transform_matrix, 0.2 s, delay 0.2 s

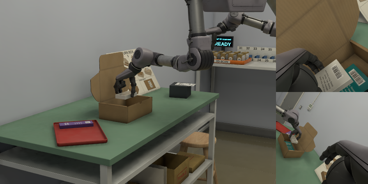R 358 -200 1168, 18 33 -93, 44 82 38, 74, tips 15 2 124, 25 91 126, 5 91 125, -11 40 66, -27 38 60. L 377 311 966, 0 0 -100, -93 -37 0, 53, tips 15 -12 124, 23 -80 126, 5 -80 125, -12 -43 56, -28 -40 51. Base. Camera -1195 1422 1379, 78 -59 -21, -60 -80 0
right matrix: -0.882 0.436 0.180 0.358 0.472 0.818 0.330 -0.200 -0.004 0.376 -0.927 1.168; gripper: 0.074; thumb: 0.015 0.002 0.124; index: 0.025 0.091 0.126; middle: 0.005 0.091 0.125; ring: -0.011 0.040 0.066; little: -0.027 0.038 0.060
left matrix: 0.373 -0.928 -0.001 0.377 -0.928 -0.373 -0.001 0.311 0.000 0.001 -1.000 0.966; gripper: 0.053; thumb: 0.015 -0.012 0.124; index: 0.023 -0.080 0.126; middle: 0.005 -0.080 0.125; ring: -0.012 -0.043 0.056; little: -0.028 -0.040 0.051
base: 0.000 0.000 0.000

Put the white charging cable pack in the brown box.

right matrix: -0.882 0.435 0.180 0.358 0.471 0.817 0.331 -0.200 -0.003 0.377 -0.926 1.168; index: 0.024 0.092 0.126
left matrix: 0.391 -0.920 -0.003 0.383 -0.920 -0.391 -0.005 0.299 0.003 0.005 -1.000 0.966; gripper: 0.038; thumb: 0.016 -0.026 0.123; index: 0.023 -0.074 0.125; middle: 0.005 -0.072 0.124; ring: -0.012 -0.043 0.055; little: -0.027 -0.039 0.052
